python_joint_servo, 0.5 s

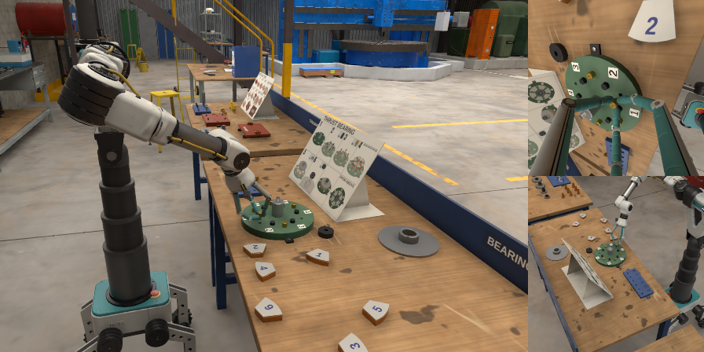R joints 66 94 -96 113 -94 32 47, 432 -374 877, 43 25 -87, -81 54 -25, 11, tips 0 -12 199, 8 4 199, -12 8 199. Torso joints 417. Base. Camera 124 -1410 1434, 28 89 -37, 96 -29 1
arm.servo_j([1.144, 1.639, -1.667, 1.970, -1.642, 0.558, 0.818])
arm.gripper.move(0.011)
arm.move_thumb(0.000, -0.012, 0.199)
arm.move_index(0.008, 0.004, 0.199)
arm.move_middle(-0.012, 0.008, 0.199)
torso.move(0.417)
base.move(0.000, 0.000, 0.000)

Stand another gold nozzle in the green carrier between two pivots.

arm.servo_j([1.116, 1.631, -1.695, 1.948, -1.624, 0.484, 0.781])
arm.gripper.move(0.000)
arm.move_thumb(0.000, -0.006, 0.197)
arm.move_index(0.005, 0.003, 0.198)
arm.move_middle(-0.005, 0.001, 0.196)
